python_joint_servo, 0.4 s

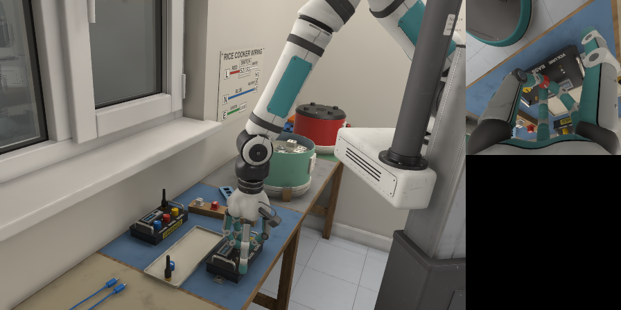R joints -88 42 117 -1 21 32, 77 450 60, 1 0 -100, 54 84 0, 12, tips 0 -13 144, 89 -29 145, 9 13 145, -8 12 145, -90 -29 145. Torso joints 731. Base. Camera -634 648 579, 91 -19 -37, -18 -98 7
arm.servo_j([-1.534, 0.731, 2.037, -0.016, 0.372, 0.555])
arm.gripper.move(0.012)
arm.move_thumb(0.000, -0.013, 0.144)
arm.move_index(0.089, -0.029, 0.145)
arm.move_middle(0.009, 0.013, 0.145)
arm.move_ring(-0.008, 0.012, 0.145)
arm.move_little(-0.090, -0.029, 0.145)
torso.move(0.731)
base.move(0.000, 0.000, 0.000)

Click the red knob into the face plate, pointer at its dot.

arm.servo_j([-1.534, 0.729, 2.036, -0.014, 0.377, 0.552])
arm.gripper.move(0.011)
arm.move_thumb(0.000, 0.014, 0.123)
arm.move_middle(-0.007, -0.010, 0.125)
arm.move_ring(0.008, -0.010, 0.126)
arm.move_little(-0.089, -0.029, 0.145)
